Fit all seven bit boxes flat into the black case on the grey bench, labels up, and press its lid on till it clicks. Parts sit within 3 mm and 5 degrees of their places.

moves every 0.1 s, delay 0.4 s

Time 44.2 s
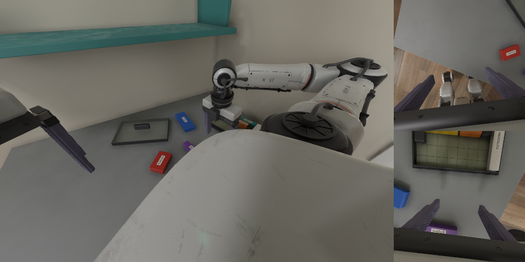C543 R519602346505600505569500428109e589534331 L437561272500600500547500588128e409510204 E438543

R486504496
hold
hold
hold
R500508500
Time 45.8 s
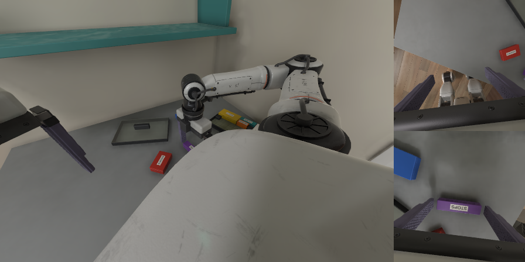C543 R496610339500600500566500425128e571536346 L437561272500600500547500588128e409510204 E438543

hold
hold
R500500500500501500494
hold
hold
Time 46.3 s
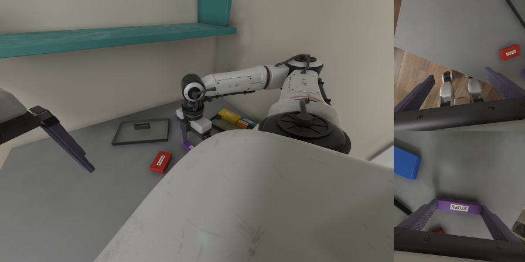C543 R496610339500600500567500426109e571536346 L437561272500600500547500588128e409510204 E438543

R500485500
R501473501
R508477508500499500500
R517489517e517500490
R525496526500498500500e524501484
R532499532500497500500
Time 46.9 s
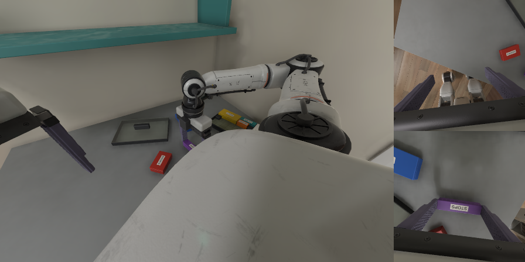C543 R496605339499600500566500425109e571536346 L437561272500600500547500588128e409510204 E438543

R534500534
R535500534501498499500
R534500534501497499500
R534500534e514501486
R534500534501498500500
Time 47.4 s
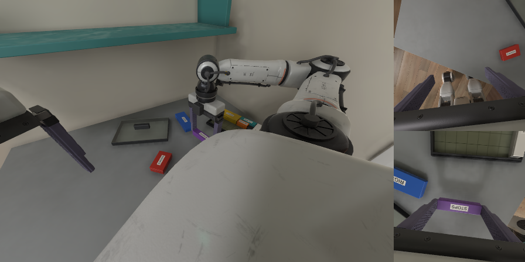C543 R508601352499600499569500427109e581536339 L437560272500600500547500588128e409510204 E438543

R534500534501497500500
R534500534
R533500533501498499500e503502497
R527501527501498499500
R519501519501498500500
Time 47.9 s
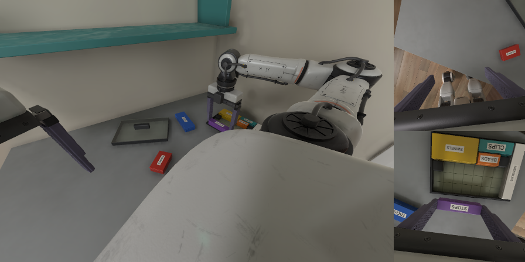C543 R527601370499600500572500430109e590535330 L437560272500600500547500588128e409510204 E438543

R510501510
hold
hold
hold
hold
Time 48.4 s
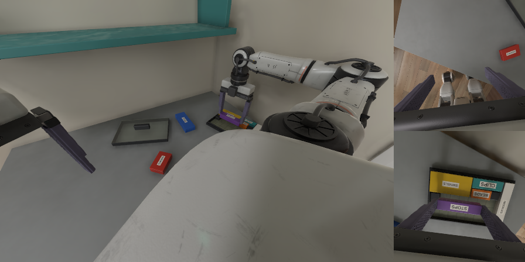C543 R541602384500600500574500433109e592535328 L437561272500600500547500588128e409511204 E438543

hold
hold
R499500500
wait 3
R501501501
R501503501499501500500
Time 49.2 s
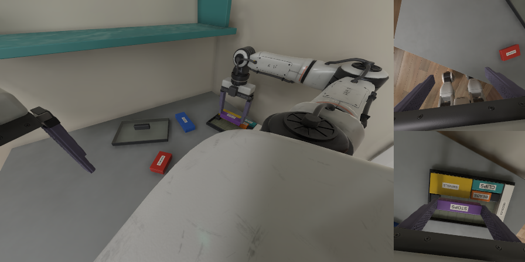C543 R541602384500600501574501433109e592535328 L437561272500600500547500588128e409511204 E438543

R501508501
R501512500
R500512501
R500510502
R500508501
R500506501
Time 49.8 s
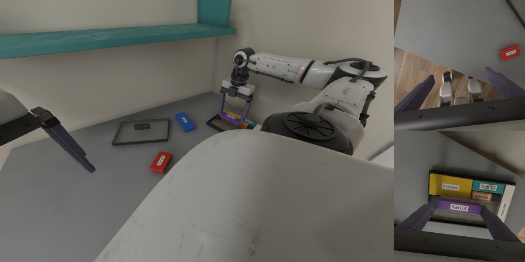C543 R542603385500600500574500432109e592535329 L437561272500600500547500588128e409511204 E438543

R500503500
hold
hold
R500500500500500500510
R500500500500500500508
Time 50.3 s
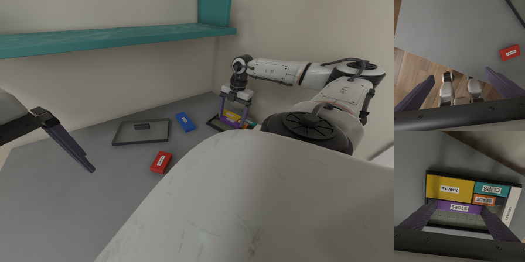C543 R542609385500600500574500433109e591535329 L437561272500600500547500588128e409511204 E438543

hold
hold
hold
hold
hold
hold
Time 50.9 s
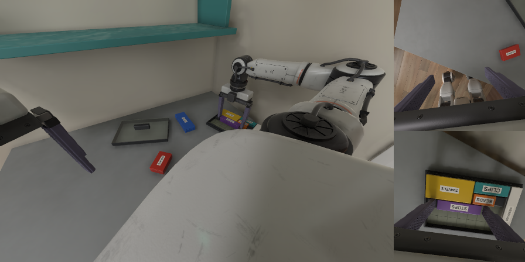C543 R542609385500600500574500433117e591535329 L437561272500600500547500588128e409511204 E438543

R500490500
R498480500500499500500
R491483502500496500500
R483492504500491500460
R475498506500486500460e486504515
R470499507500484500460e481504519
R468500507500483499463e479504520
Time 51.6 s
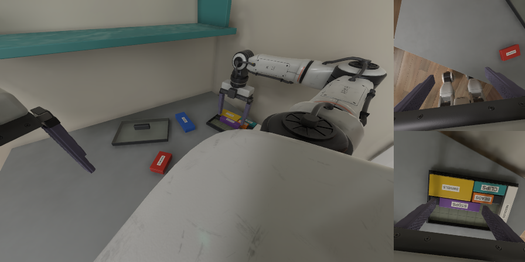C543 R541604385500600500575500433117e591535329 L437561272500600500547500588128e409511204 E438543

R467500507500482500500
R467500508500482500500
R468500508501483500500
R468500507501483500500
R468500507500483501500
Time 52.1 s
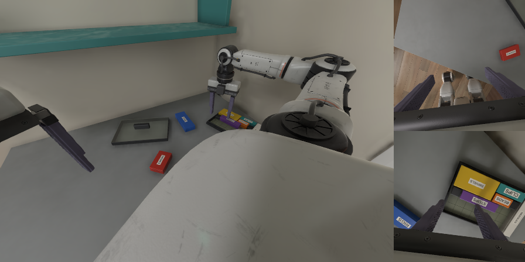C543 R526602389500600500590500457077e583535338 L437560272500600500547500588128e409510204 E438543

R467500508500482501500
R467500508500482500500
R468500508501483500500
R468500507501483500500
R468500507500483500500
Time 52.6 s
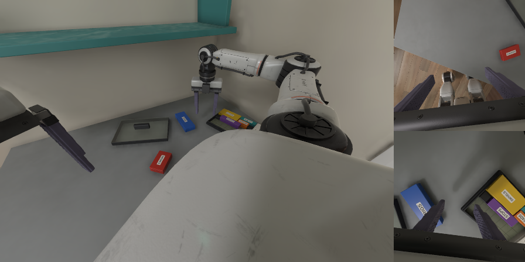C543 R508602393500600499599500488074e570536347 L437560272500600500547500588128e409510204 E438543

R467500508500483500500
R467500508501482501500e470499508
R468500507501483501500e471497506
R474501506500486501500
R482503504500490500500
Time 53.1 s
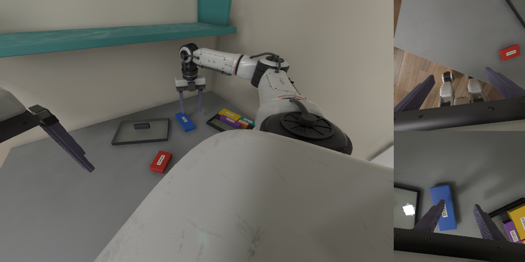C543 R491602397501600499598500522074e553538354 L437560272500600500547500588128e409510204 E438543

R491502502
R497500501501499500500
hold
hold
hold
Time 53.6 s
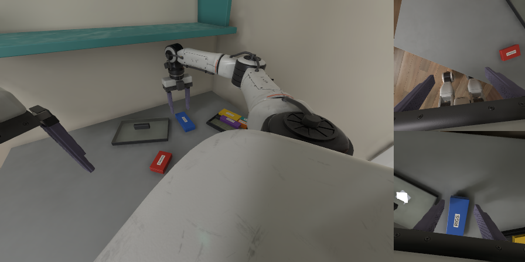C543 R477603400500600499589500546074e538538356 L437560272500600500547500588128e409510204 E438543

hold
R501500500
hold
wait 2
R501509500
R501517500
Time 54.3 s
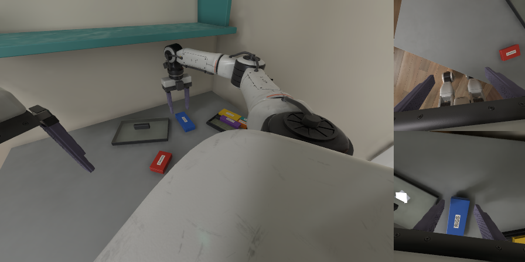C543 R477602400500600500589500546074e538538357 L437560272500600500547500588128e409510204 E438543

R501517500
R500512500
R500506500
hold
hold
R500500500500500500474
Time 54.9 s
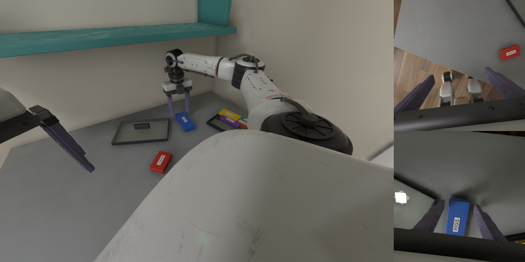C543 R477608400500600500589500546074e538540356 L437560272500600500547500588128e409510204 E438543

hold
hold
hold
hold
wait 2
R500500500500500500494
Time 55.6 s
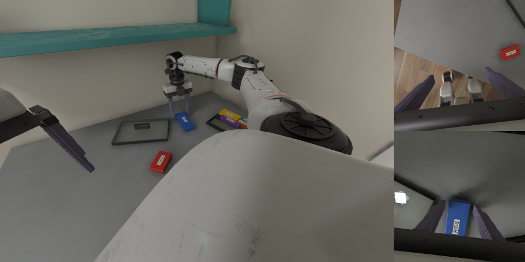C543 R477609400500600500589500546059e538540356 L437560272500600500547500588128e409510204 E438543

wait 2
R500486500
R502473499
R512476496500497500500
R525488494500494500500
R538496491499491500500
R546499488499490500500
R550500487499489500500
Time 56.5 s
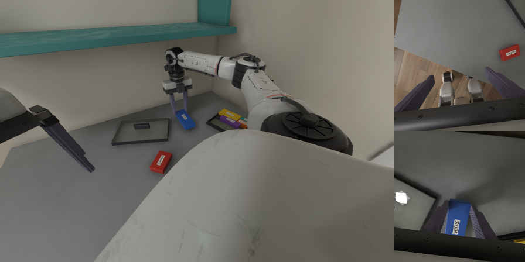C543 R478602400500600500589500546053e541538356 L437560272500600500547500588128e409510204 E438543

R550500487499489500500
R550500487499489499500
R548500487499489499500
R539501489499491500500
R528502493499494500500e521501487
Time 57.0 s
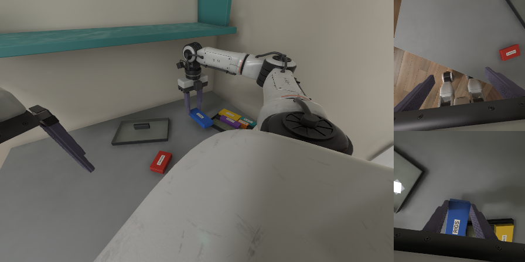C543 R498601395499600501580500560053e560537352 L437560272500600500547500588128e409510204 E438543

R514501496499497499500
R504500499
hold
R500500500500500500500
hold
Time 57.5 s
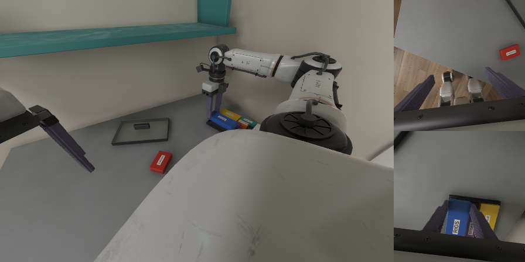C543 R520601389499600500568500573053e579536341 L437560272500600500547500588128e409510204 E438543

R500501501
R501503501
R501508501
R500512500
R499512500
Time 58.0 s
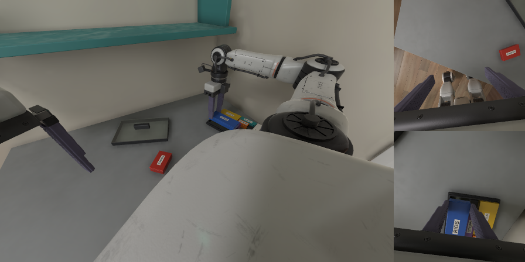C543 R522601389500600500567500574053e579536341 L437560272500600500547500588128e409510204 E438543

R499509500
R500507500
R500506500
hold
R500501500
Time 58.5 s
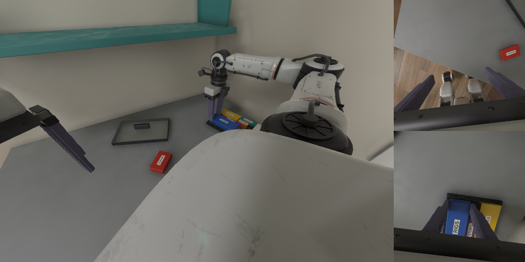C543 R522606389500600500568500574053e579536341 L437560272500600500547500588128e409510204 E438543

hold
hold
R500500500500499500510
R500500500500499500508
R500500500500500500500
hold
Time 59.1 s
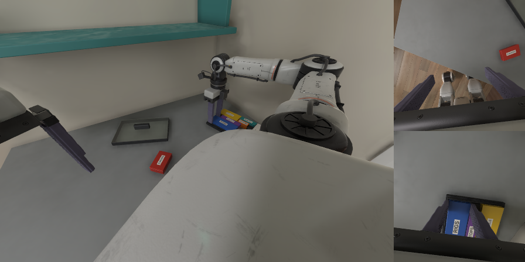C543 R522608389500600500568500574053e579536341 L437560272500600500547500588128e409510204 E438543

hold
hold
hold
hold
R500490500
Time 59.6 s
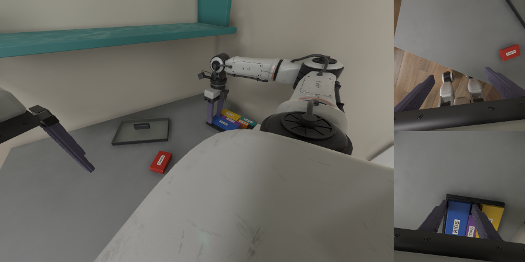C543 R522608389500600500567500574061e579536341 L437560272500600500547500588128e409510204 E438543

R499480499
R491483490500498500500
R483491479500496500540
R474497469500493500500
R468499462500492500500
R466500458500491500500
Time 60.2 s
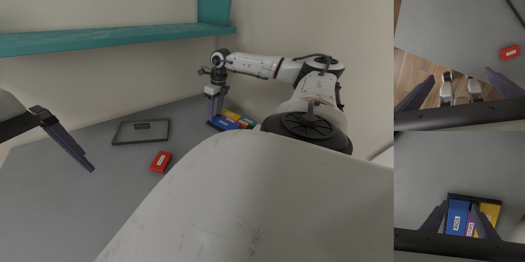C543 R521603389500600500567500574061e579536341 L437560272500600500547500588128e409510204 E438543

R466500458499491500500
R466500458499492500500
R466501458499492500500
R466500458499491500500
R466500459499491500500
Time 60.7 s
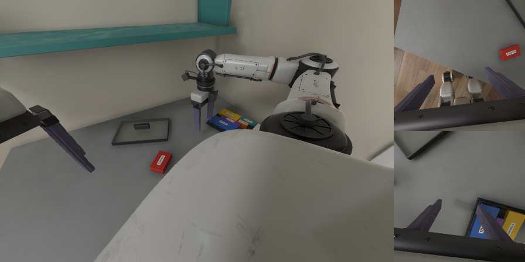C543 R505602370500600501556499583099e577535343 L437560272500600500547500588128e409510204 E438543

R466500459500491501500
R466500458500491501500e462502514 Le500500500
R466500458499492500500
R467500461499492500500
R474502467499493500500
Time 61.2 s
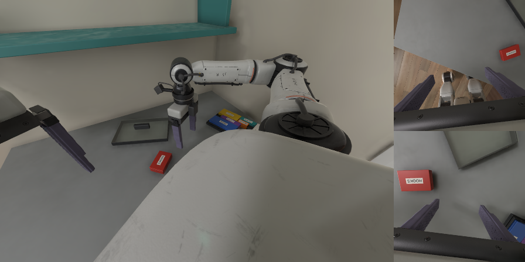C543 R487602347501600500542499591101e563537350 L437560272500600500547500588128e409510204 E438543

R481503477500495501500
R490502488
hold
R500500500499500500500
hold
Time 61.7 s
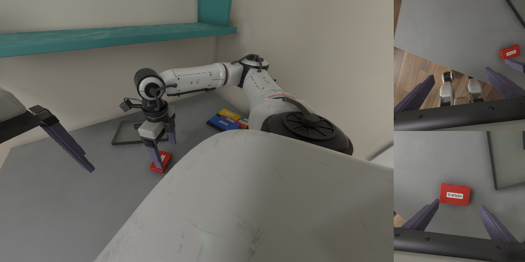C543 R469602326500600501527499596101e538539357 L437560272500600500547500588128e409510204 E438543

R500500500
R500501500
R500508500
R500515500
R500516500
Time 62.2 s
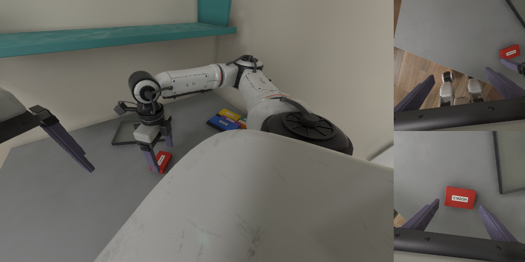C543 R469603325500600500527500596101e537539357 L437560272500600500547500588128e409510204 E438543

R499512500
R500507500
hold
R500500500
R500500500500500500475
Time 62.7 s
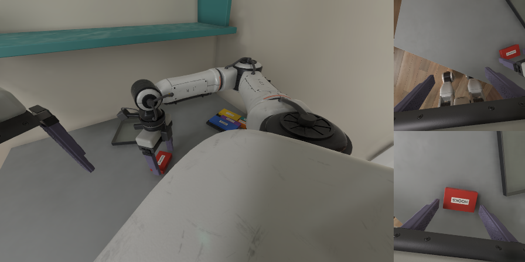C543 R469608325500600500527500596101e537541356 L437560272500600500547500588128e409510204 E438543

hold
hold
hold
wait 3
R500500500500500500494
hold
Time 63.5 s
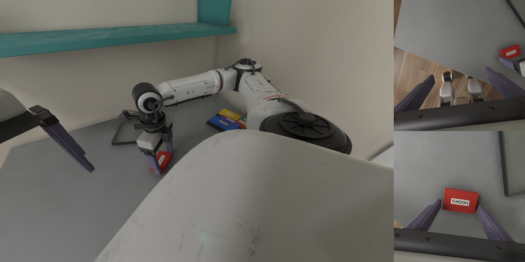C543 R469609325500600500527500596081e537541357 L437560272500600500547500588128e409510204 E438543

hold
R500485500
R502473501
R511477505500502500500
R524489510500504500500
R537496516500506500500
R545499520500507500500
R548500522500507500500
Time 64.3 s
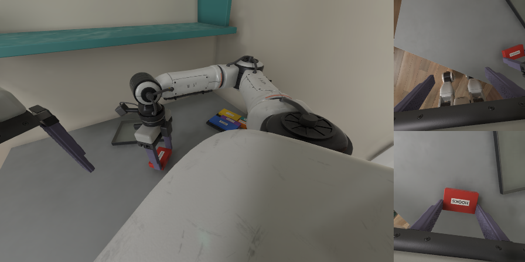C543 R469602325500600500527500596081e537540357 L437560272500600500547500588128e409510204 E438543

R549500522500507499500
R549500522500508499500
R549500522500508499500e551498467
R549500522500508499500e547500463
R548500522500508500500e539500462
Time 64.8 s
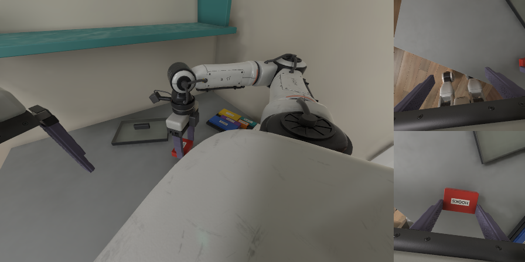C543 R491601335499600500538500592081e563537350 L437560272500600500547500588128e409510204 E438543

R549500522501508499500e535498461
R549499522501507499500e528498463
R549499522500507499500e524500465
R548500522500508500500
R548500522501508499500
